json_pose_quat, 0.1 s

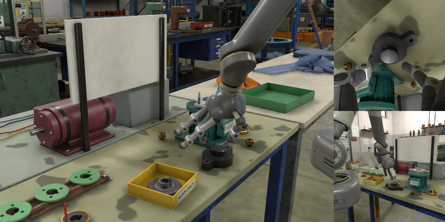R 433 264 80, 33 -2 -94, 7 100 0, 56, tips 0 -41 175, 30 125 157, 0 39 178, -30 125 157. Camera -474 720 495, 91 -29 -31, -30 -95 1
{"arm": {"position": [0.433, 0.264, 0.080], "rotation": [0.168, 0.033, 0.985, -0.005], "gripper": 0.056, "thumb": [0.000, -0.041, 0.175], "index": [0.030, 0.125, 0.157], "middle": [0.000, 0.039, 0.178], "ring": [-0.030, 0.125, 0.157]}}

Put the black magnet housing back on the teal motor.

{"arm": {"position": [0.433, 0.265, 0.074], "thumb": [0.000, -0.041, 0.176], "ring": [-0.030, 0.124, 0.157]}}
